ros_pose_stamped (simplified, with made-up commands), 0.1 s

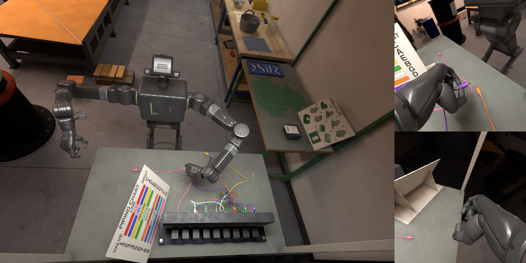R 374 -371 1163, 7 36 -93, 98 -17 0, 15, tips 17 26 106, 17 68 108, 7 43 74, -10 40 66, -22 39 60. L 359 212 966, -34 10 -93, 28 96 0, 2, tips 19 -34 106, 18 -58 108, 7 -45 62, -10 -43 56, -22 -42 51. Base. Camera 822 65 2057, -56 14 -81, 3 99 15
right_pose: {position: {x: 0.3739, y: -0.3711, z: 1.1628}, orientation: {x: -0.753, y: -0.632, z: -0.142, w: 0.116}}
right_gripper: {position: 0.0145}
right_thumb: {thumb_x: 0.0170, thumb_y: 0.0261, thumb_z: 0.1062}
right_index: {index_x: 0.0173, index_y: 0.0680, index_z: 0.1080}
right_middle: {middle_x: 0.0067, middle_y: 0.0432, middle_z: 0.0738}
right_ring: {ring_x: -0.0100, ring_y: 0.0405, ring_z: 0.0665}
right_little: {little_x: -0.0216, little_y: 0.0387, little_z: 0.0598}
left_pose: {position: {x: 0.3595, y: 0.2123, z: 0.9657}, orientation: {x: -0.138, y: -0.974, z: -0.027, w: 0.178}}
left_gripper: {position: 0.0021}
left_thumb: {thumb_x: 0.0187, thumb_y: -0.0340, thumb_z: 0.1058}
left_index: {index_x: 0.0184, index_y: -0.0576, index_z: 0.1077}
left_middle: {middle_x: 0.0068, middle_y: -0.0448, middle_z: 0.0624}
left_ring: {ring_x: -0.0099, ring_y: -0.0429, ring_z: 0.0556}
left_little: {little_x: -0.0217, little_y: -0.0415, little_z: 0.0509}
base: {forward: 0.0000, left: 0.0000, turn_left: 0.000}

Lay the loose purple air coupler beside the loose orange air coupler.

right_pose: {position: {x: 0.3740, y: -0.3714, z: 1.1629}, orientation: {x: -0.753, y: -0.632, z: -0.143, w: 0.116}}
right_gripper: {position: 0.0148}
right_thumb: {thumb_x: 0.0170, thumb_y: 0.0260, thumb_z: 0.1062}
right_index: {index_x: 0.0174, index_y: 0.0686, index_z: 0.1077}
right_middle: {middle_x: 0.0067, middle_y: 0.0436, middle_z: 0.0731}
right_ring: {ring_x: -0.0101, ring_y: 0.0406, ring_z: 0.0659}
right_little: {little_x: -0.0214, little_y: 0.0386, little_z: 0.0597}
left_pose: {position: {x: 0.3592, y: 0.2125, z: 0.9257}, orientation: {x: -0.223, y: -0.958, z: -0.043, w: 0.176}}
left_gripper: {position: 0.0001}
left_thumb: {thumb_x: 0.0187, thumb_y: -0.0381, thumb_z: 0.1037}
left_index: {index_x: 0.0192, index_y: -0.0517, index_z: 0.1040}
left_ring: {ring_x: -0.0102, ring_y: -0.0423, ring_z: 0.0558}
left_little: {little_x: -0.0209, little_y: -0.0406, little_z: 0.0516}
